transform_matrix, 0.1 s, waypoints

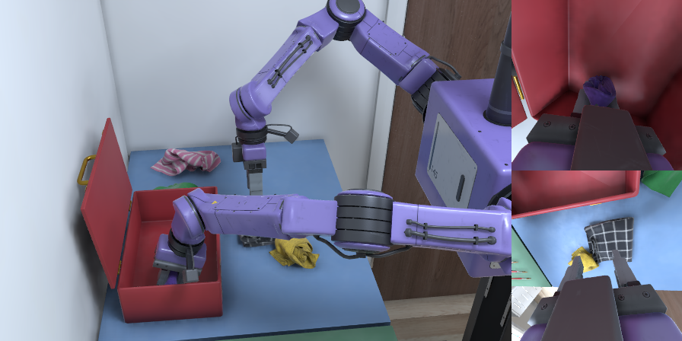R 500 -160 131, -1 17 -99, 3 -98 -17, 56. L 698 41 40, 35 -1 -94, -94 2 -35, 23. Base. Camera 560 856 890, -5 -82 -57, -100 7 -2
right matrix: 0.999 0.034 -0.012 0.500 0.035 -0.985 0.170 -0.160 -0.006 -0.170 -0.985 0.131; gripper: 0.056
left matrix: -0.023 -0.936 0.350 0.698 -1.000 0.022 -0.009 0.041 0.001 -0.351 -0.937 0.040; gripper: 0.023
base: 0.000 0.000 0.000

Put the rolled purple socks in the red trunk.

right matrix: 0.999 0.031 -0.008 0.501 0.032 -0.984 0.174 -0.160 -0.002 -0.174 -0.985 0.131
left matrix: -0.020 -0.929 0.370 0.699 -1.000 0.021 -0.002 0.041 -0.005 -0.370 -0.929 0.032; gripper: 0.022
